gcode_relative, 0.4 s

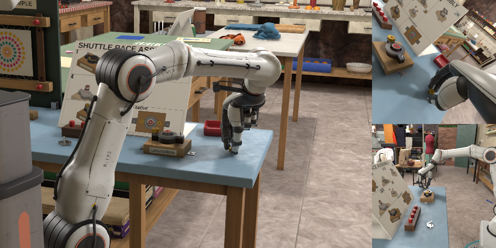R 659 -60 826, 0 1 -100, 74 68 1, 15, tips 21 49 177, 34 85 178, 9 85 178, -14 61 79, -31 60 72. Base. Camera -699 -724 1334, 82 50 -29, 53 -85 3

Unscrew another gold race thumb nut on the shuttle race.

G91 G1 X-20.2 Y36.7 Z51.4 A0.1 B-0.6 C-6.0 S27.8
M100 (thumb) -0.2 -5.8 0.0
M100 (index) -0.1 5.5 -0.1
M100 (middle) 0.0 5.8 0.0
M100 (ring) 0.2 -1.4 6.5
M100 (little) 0.4 -2.9 7.1
